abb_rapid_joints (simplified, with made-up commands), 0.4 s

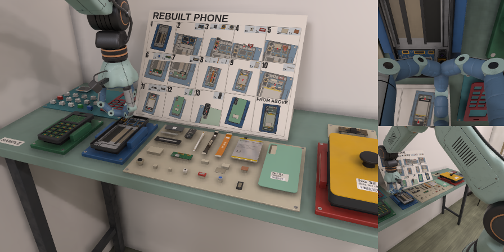R joints -12 32 82 -2 55 -51, 541 118 37, 1 0 -100, 44 90 1, 0, tips 0 -7 132, 7 4 133, -7 4 133. Torso joints 211. Camera -39 -345 397, 79 38 -48, 42 -91 -2
MoveAbsJ [-12.1,32.3,82.2,-2.5,54.9,-50.5], v10, fine, tool0;
g_MoveTo 0.0;
Set_thumb [0.0,-7.3,132.0];
Set_index [7.1,3.7,132.6];
Set_middle [-6.6,4.3,132.6];
Set_torso [211.3];

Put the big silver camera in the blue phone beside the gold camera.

MoveAbsJ [-10.4,28.3,87.9,-2.1,53.2,-52.3], v80, fine, tool0;
g_MoveTo 14.3;
Set_thumb [0.0,-16.7,133.0];
Set_index [14.1,9.0,132.5];
Set_middle [-13.8,8.4,132.5];
